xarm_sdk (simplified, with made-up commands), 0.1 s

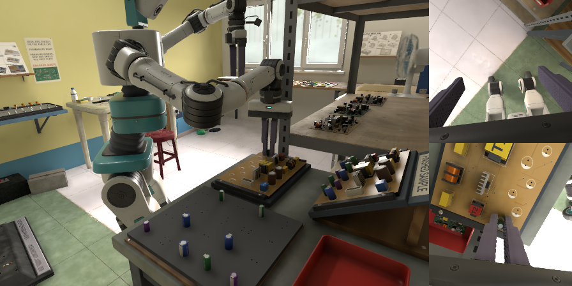R 462 -285 898, 0 0 -100, -83 55 0, 11. L 439 39 1118, 0 0 -100, 0 -100 0, 128. Base. Camera 170 -1041 1217, 14 93 -34, 99 -16 -4
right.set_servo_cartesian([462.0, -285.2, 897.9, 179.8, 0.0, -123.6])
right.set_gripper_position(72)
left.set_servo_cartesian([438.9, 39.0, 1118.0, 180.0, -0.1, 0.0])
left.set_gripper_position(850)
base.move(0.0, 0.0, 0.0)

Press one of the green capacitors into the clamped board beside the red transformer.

right.set_servo_cartesian([462.0, -285.2, 898.9, 179.8, 0.0, -123.6])
right.set_gripper_position(0)
left.set_servo_cartesian([438.7, 39.0, 1118.6, 180.0, -0.1, 0.0])
